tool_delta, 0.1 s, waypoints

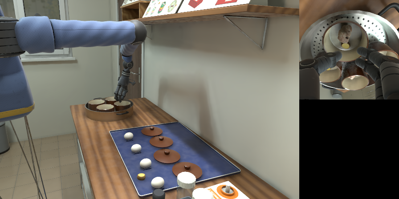R -208 477 1580, -23 97 3, -36 -5 -93, 33, tips 0 -29 177, 15 28 179, -15 27 178. Base. Camera 599, 0 29 96, 100 -2 0

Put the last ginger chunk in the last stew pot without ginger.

R514524489498499502501t500501500i500499500m500501500 B500500501
